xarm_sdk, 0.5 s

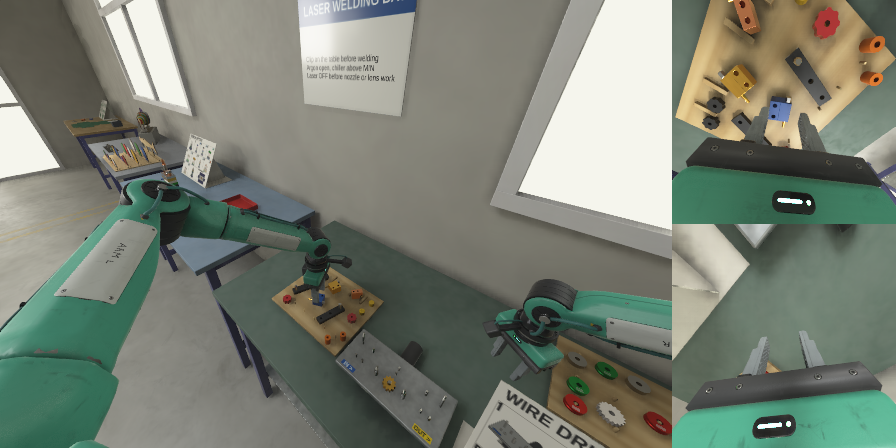R 526 -279 114, 0 1 -100, 86 51 0, 44. L 649 220 63, 0 -1 -100, -100 3 0, 44. Base. Camera 143 23 689, 81 22 -55, 26 -96 0
right.set_servo_cartesian([525.5, -279.0, 114.5, 179.9, -0.5, 120.3])
right.set_gripper_position(342)
left.set_servo_cartesian([648.9, 220.2, 62.9, 180.0, -0.3, -91.8])
left.set_gripper_position(338)
base.move(0.0, 0.0, 0.0)

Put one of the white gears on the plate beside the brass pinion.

right.set_servo_cartesian([526.7, -397.8, 101.7, 179.9, -0.3, 121.4])
right.set_gripper_position(366)
left.set_servo_cartesian([648.8, 219.6, 63.2, 180.0, -0.3, -91.8])
base.move(0.0, 0.1, 0.0)
